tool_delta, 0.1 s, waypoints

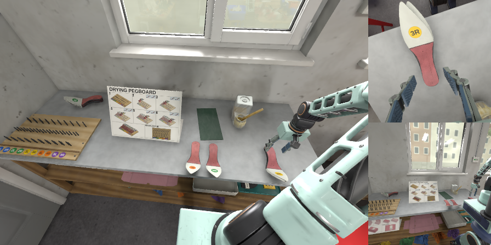R 470 666 406, 1 100 5, -99 1 13, 72. Base. Head 6 49. Camera 758, 0 75 66, 100 0 0

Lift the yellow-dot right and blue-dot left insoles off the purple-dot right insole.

R500500500500500500500 B500493500 E499500
